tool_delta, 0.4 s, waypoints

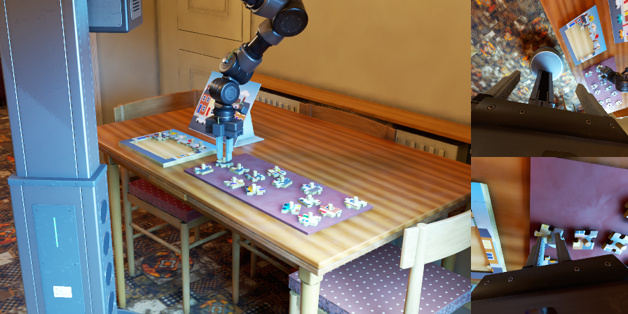R -30 608 1669, 0 100 0, 86 0 -51, 22. L -440 163 1730, 0 100 0, 100 0 -5, 110. Base. Camera 1420, 0 34 94, 100 -1 0

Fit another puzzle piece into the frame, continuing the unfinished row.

R499500507500500500478 L500500500 B500500500
